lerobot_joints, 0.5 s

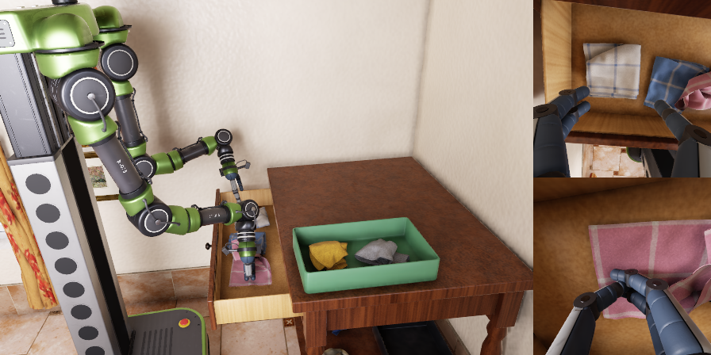R joints -30 9 67 -30 -100 -51, 434 -80 630, 1 2 -100, 13 99 2, 0, tips 0 8 139, 12 -7 142, -12 -7 142. L joints 23 -5 104 42 -106 67, 443 286 762, 21 -2 -98, -8 -100 0, 90, tips 0 54 146, 12 -53 147, -12 -52 147. Torso joints 601. Base. Camera 363 -1187 1542, 12 89 -43, 99 -16 -5
{"right_j1.pos": -29.6, "right_j2.pos": 8.6, "right_j3.pos": 66.9, "right_j4.pos": -30.3, "right_j5.pos": -99.6, "right_j6.pos": -51.3, "right_grip.pos": 0, "right_thumb_x.pos": 0.0, "right_thumb_y.pos": 8.2, "right_thumb_z.pos": 139.3, "right_index_x.pos": 11.5, "right_index_y.pos": -6.6, "right_index_z.pos": 142.0, "right_middle_x.pos": -11.5, "right_middle_y.pos": -6.6, "right_middle_z.pos": 141.9, "left_j1.pos": 23.4, "left_j2.pos": -5.0, "left_j3.pos": 103.9, "left_j4.pos": 41.9, "left_j5.pos": -105.9, "left_j6.pos": 66.7, "left_grip.pos": 71, "left_thumb_x.pos": 0.0, "left_thumb_y.pos": 54.2, "left_thumb_z.pos": 145.6, "left_index_x.pos": 11.5, "left_index_y.pos": -52.5, "left_index_z.pos": 146.9, "left_middle_x.pos": -11.5, "left_middle_y.pos": -52.3, "left_middle_z.pos": 146.9, "t1.pos": 600.7, "forward.pos": 0.0, "left.pos": 0.0, "turn_left.pos": 0.0}

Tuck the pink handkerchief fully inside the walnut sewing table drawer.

{"right_j1.pos": -25.8, "right_j2.pos": 5.8, "right_j3.pos": 70.1, "right_j4.pos": -31.7, "right_j5.pos": -98.1, "right_j6.pos": -54.7, "right_grip.pos": 0, "right_thumb_x.pos": 0.0, "right_thumb_y.pos": 25.4, "right_thumb_z.pos": 125.7, "right_index_x.pos": 11.5, "right_index_y.pos": -20.6, "right_index_z.pos": 132.9, "right_middle_x.pos": -11.5, "right_middle_y.pos": -21.5, "right_middle_z.pos": 132.4, "left_j1.pos": 23.4, "left_j2.pos": -5.0, "left_j3.pos": 103.8, "left_j4.pos": 41.9, "left_j5.pos": -105.9, "left_j6.pos": 66.8, "left_grip.pos": 71, "left_thumb_x.pos": 0.0, "left_thumb_y.pos": 54.0, "left_thumb_z.pos": 145.9, "left_index_x.pos": 11.5, "left_index_y.pos": -52.4, "left_index_z.pos": 147.0, "left_middle_x.pos": -11.5, "left_middle_y.pos": -52.7, "left_middle_z.pos": 146.9, "t1.pos": 600.5, "forward.pos": 0.0, "left.pos": 0.0, "turn_left.pos": 0.0}
